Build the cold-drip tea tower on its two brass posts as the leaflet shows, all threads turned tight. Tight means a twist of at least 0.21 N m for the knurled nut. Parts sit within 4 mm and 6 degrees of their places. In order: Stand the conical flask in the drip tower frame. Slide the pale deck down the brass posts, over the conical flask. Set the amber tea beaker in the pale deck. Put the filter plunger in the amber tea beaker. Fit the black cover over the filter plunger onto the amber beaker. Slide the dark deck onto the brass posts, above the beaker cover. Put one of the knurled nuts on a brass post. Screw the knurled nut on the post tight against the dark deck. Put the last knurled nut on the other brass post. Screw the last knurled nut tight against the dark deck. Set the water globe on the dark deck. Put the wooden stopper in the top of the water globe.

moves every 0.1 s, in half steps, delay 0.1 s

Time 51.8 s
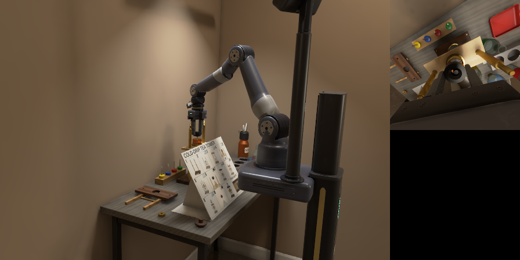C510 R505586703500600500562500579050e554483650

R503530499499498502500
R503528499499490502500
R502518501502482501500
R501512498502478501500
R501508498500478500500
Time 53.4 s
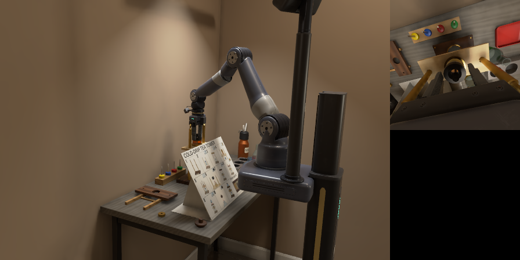C510 R505593704500600501544500590063e552486652

R503454499
R503424502
R502402501
R498398496500500500530
R490408490
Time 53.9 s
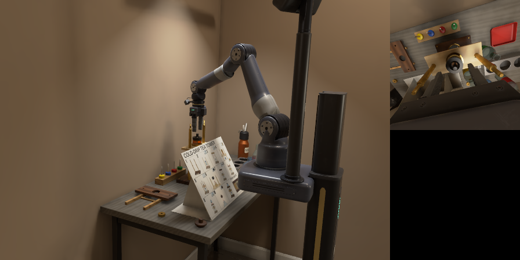C510 R505576704499600501544500590063e557480646

R469428473
R442450449500502500500
R425478425
R420504413500504500500
R422526410
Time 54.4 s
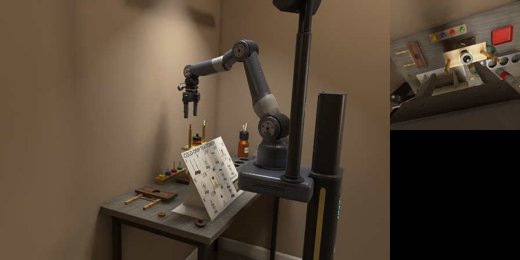C510 R492562691500600501545499589093e554479639

R428542408498504499500
R434554410
R441562414499502502500
R447572415499504502500
R452578418
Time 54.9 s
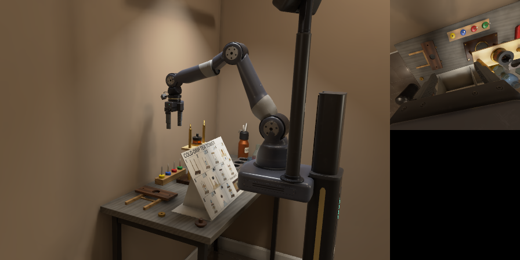C510 R473576666500600500548500588093e541483633

R457584422500502500500
R464590426500502500500
R469596429499502502500
R475602435
R479606444
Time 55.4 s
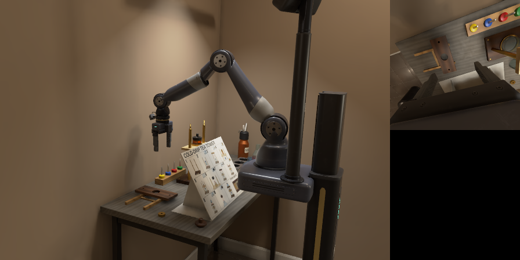C510 R462601646500600500550500587093e526494628

R483610453
R489612466
R497608485
R501596494
R503572499
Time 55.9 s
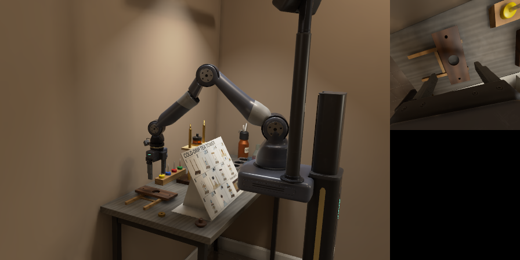C510 R458631637500600500550500587093e512511626

R502540501
R503514502
hold
R502498501
hold
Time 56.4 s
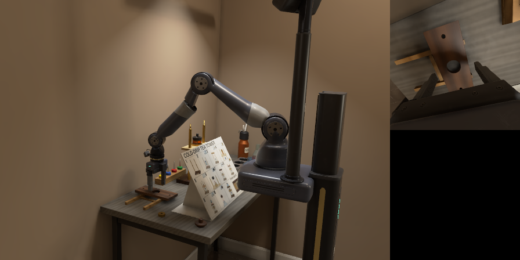C510 R458639636500600500550500587093e510515627

R500510500
R496530500
R496542500500502500500
R498538499
R502524501
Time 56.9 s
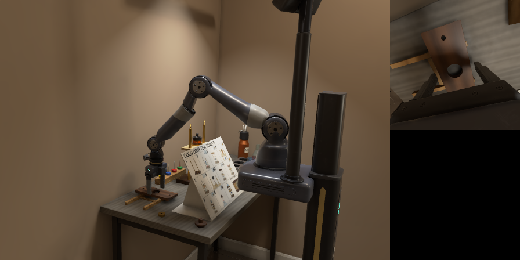C510 R457646636500600500550500586093e507521627

hold
R502500501
hold
hold
R503498499500500500475
hold
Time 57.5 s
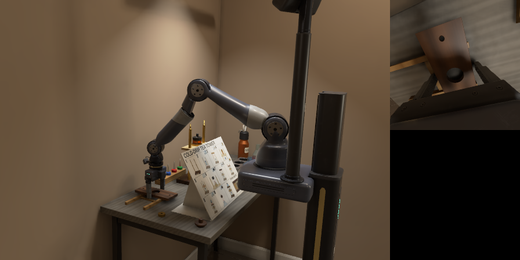C510 R457648636500600500550500586090e506522627

hold
hold
hold
hold
R501482503
R500454504500502500500
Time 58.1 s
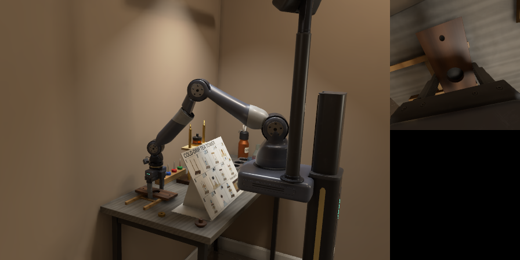C510 R457647636500600500550500586079e507521627

R502424505500510500500
R504400505500522500500
R506384510500532500500
R509380517500538500500
R512380523500540500500
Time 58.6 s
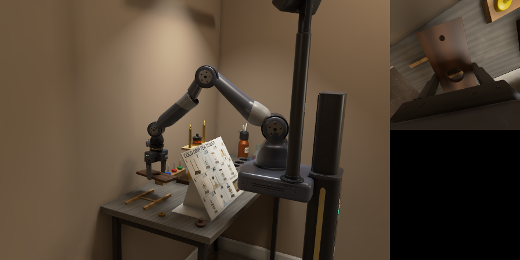C510 R458621639500600500569500573079e517503627

R516380528500540500500
R524382534500540500500
R529386542501540498500
R534390549501540498500
R542396556500540500500
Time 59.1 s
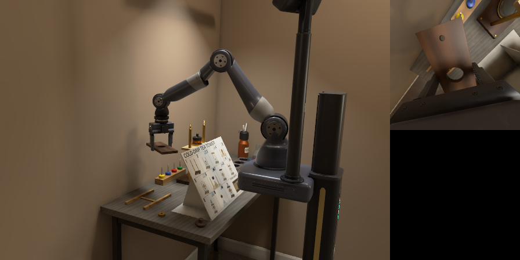C510 R464590649500600500591500542079e534488628

R550402563500542500500
R557412565500540500500
R566420570500540500500
R574430572500540500500
R583440572501540498500
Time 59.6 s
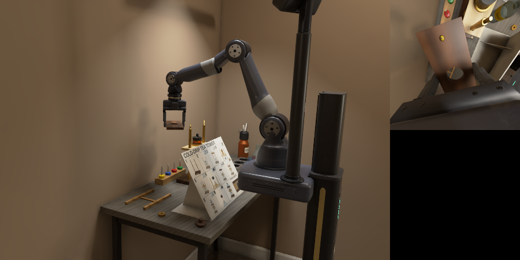C510 R480566667499600500600501504079e551478631

R590450572501540498500
R597462569500540500500
R600476566500540500500
R599494556501538498500
R593512546501536498500
